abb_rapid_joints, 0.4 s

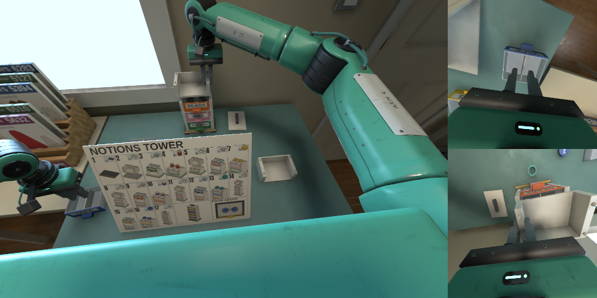R joints 93 9 -83 63 -91 98 -126, 705 -6 231, 1 0 -100, 0 100 0, 12. L joints 83 93 -98 132 80 -79 48, 361 434 76, -1 0 -100, -14 99 0, 23. Torso joints 556. Base. Head -6 54. Camera 127 -6 587, 58 -6 -81, -11 -99 0
T_ROB_R: MoveAbsJ [93.3,8.9,-83.2,62.8,-90.9,97.6,-126.2], vmax, fine, tool0;
T_ROB_R: g_MoveTo 11.6;
T_ROB_L: MoveAbsJ [82.9,92.8,-98.0,132.1,79.9,-79.0,48.2], vmax, fine, tool0;
T_ROB_L: g_MoveTo 22.7;
Set_torso [556.0];
Set_base [0.0,0.0,0.0];
Set_head [-6.0,54.1];

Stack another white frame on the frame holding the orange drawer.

T_ROB_R: MoveAbsJ [92.4,10.4,-83.5,65.5,-91.1,97.0,-125.0], vmax, fine, tool0;
T_ROB_R: g_MoveTo 6.6;
T_ROB_L: MoveAbsJ [79.9,91.7,-100.0,130.4,76.7,-74.7,47.5], vmax, fine, tool0;
Set_base [0.1,0.0,0.0];
